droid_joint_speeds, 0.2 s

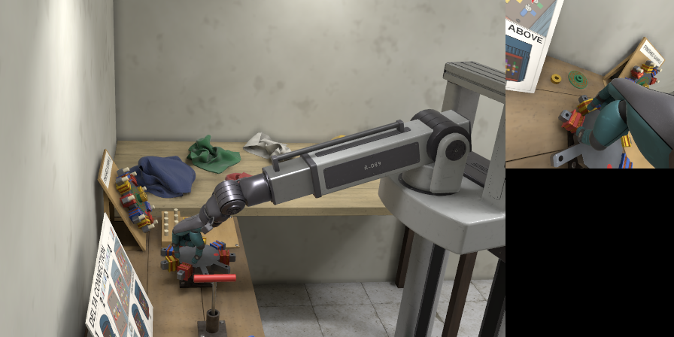R joints 10 75 85 -31 -48 54, 671 -170 101, 0 -1 -100, 66 -75 1, 17, tips 15 22 122, 16 74 123, 6 34 79, -8 30 71, -18 31 64. Torso joints 715. Base. Camera 1131 1182 986, -39 -83 -40, -91 40 7

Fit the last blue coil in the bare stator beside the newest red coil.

[0.23, 0.12, -0.038, -0.08, -0.25, 0.24, 0.81, 0.000, 0.000, 0.000, 0.000, 0.000, 0.000, -0.003, 0.006, 0.033, 0.001, 0.004, 0.020, 0.000, -0.001, 0.023, 0.000, 0.000, 0.000, 0.00]
